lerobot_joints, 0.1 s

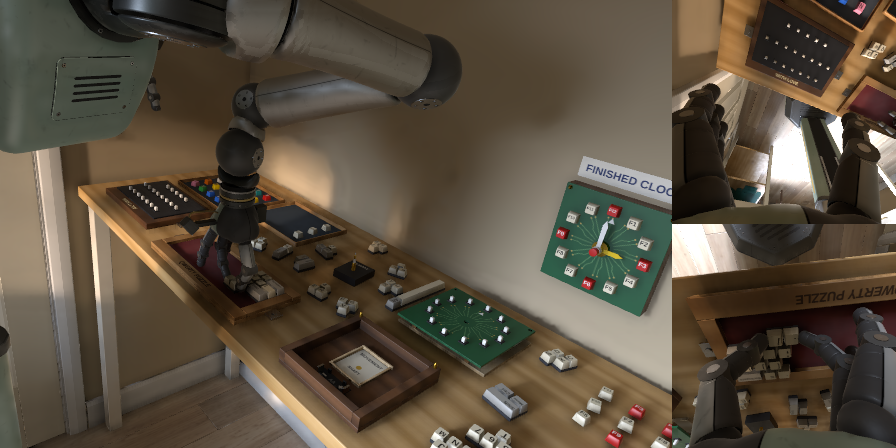R joints 79 30 -114 127 -70 -27 114, 319 -115 854, 2 3 -100, 34 94 3, 32, tips 0 -27 145, 23 79 145, 0 23 147, -23 79 145. L joints -37 137 27 117 -55 24 -120, 476 321 1082, 0 0 -100, 0 -100 0, 126, tips 0 76 145, 23 -74 147, 0 -74 147, -23 -74 147. Torso joints 809. Base. Camera -318 -627 1317, 82 41 -39, 49 -86 12
{"right_j1.pos": 79.0, "right_j2.pos": 30.2, "right_j3.pos": -113.9, "right_j4.pos": 127.3, "right_j5.pos": -69.8, "right_j6.pos": -26.6, "right_j7.pos": 114.3, "right_grip.pos": 25, "right_thumb_x.pos": 0.0, "right_thumb_y.pos": -26.5, "right_thumb_z.pos": 145.0, "right_index_x.pos": 23.0, "right_index_y.pos": 78.7, "right_index_z.pos": 145.1, "right_middle_x.pos": 0.0, "right_middle_y.pos": 23.2, "right_middle_z.pos": 147.0, "right_ring_x.pos": -23.0, "right_ring_y.pos": 79.0, "right_ring_z.pos": 145.0, "left_j1.pos": -36.5, "left_j2.pos": 137.5, "left_j3.pos": 27.1, "left_j4.pos": 116.7, "left_j5.pos": -55.4, "left_j6.pos": 23.7, "left_j7.pos": -119.6, "left_grip.pos": 100, "left_thumb_x.pos": 0.0, "left_thumb_y.pos": 75.7, "left_thumb_z.pos": 144.9, "left_index_x.pos": 23.0, "left_index_y.pos": -74.1, "left_index_z.pos": 146.5, "left_middle_x.pos": 0.0, "left_middle_y.pos": -74.1, "left_middle_z.pos": 146.5, "left_ring_x.pos": -23.0, "left_ring_y.pos": -74.1, "left_ring_z.pos": 146.5, "t1.pos": 809.1, "forward.pos": 0.0, "left.pos": 0.0, "turn_left.pos": 0.0}

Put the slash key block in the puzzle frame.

{"right_j1.pos": 79.0, "right_j2.pos": 30.1, "right_j3.pos": -113.8, "right_j4.pos": 127.3, "right_j5.pos": -69.9, "right_j6.pos": -26.5, "right_j7.pos": 114.5, "right_grip.pos": 27, "right_thumb_x.pos": 0.0, "right_thumb_y.pos": -27.5, "right_thumb_z.pos": 145.1, "right_index_x.pos": 23.0, "right_index_y.pos": 78.6, "right_index_z.pos": 145.2, "right_middle_x.pos": 0.0, "right_middle_y.pos": 24.4, "right_middle_z.pos": 147.0, "right_ring_x.pos": -23.0, "right_ring_y.pos": 78.9, "right_ring_z.pos": 145.1, "left_j1.pos": -36.5, "left_j2.pos": 137.5, "left_j3.pos": 27.1, "left_j4.pos": 116.7, "left_j5.pos": -55.4, "left_j6.pos": 23.7, "left_j7.pos": -119.6, "left_grip.pos": 100, "left_thumb_x.pos": 0.0, "left_thumb_y.pos": 75.8, "left_thumb_z.pos": 144.9, "left_index_x.pos": 23.0, "left_index_y.pos": -74.1, "left_index_z.pos": 146.5, "left_middle_x.pos": 0.0, "left_middle_y.pos": -74.1, "left_middle_z.pos": 146.5, "left_ring_x.pos": -23.0, "left_ring_y.pos": -74.1, "left_ring_z.pos": 146.5, "t1.pos": 809.1, "forward.pos": 0.1, "left.pos": 0.0, "turn_left.pos": 0.0}
